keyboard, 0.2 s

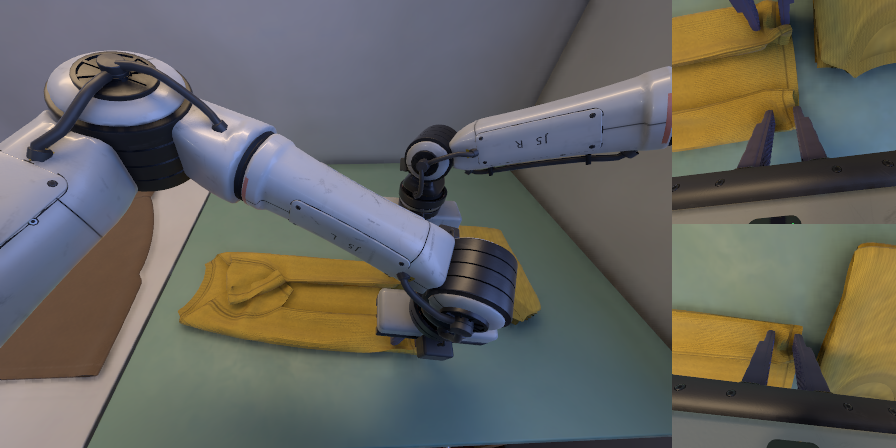R 132 441 308, 0 100 -4, 99 0 -10, 27. L 119 443 173, 2 98 21, 100 0 -10, 28. Base. Head 3 45. Camera 1260, 0 71 71, 100 0 0

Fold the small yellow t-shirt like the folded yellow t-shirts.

R> f2 z4 L> a1 f1 z3
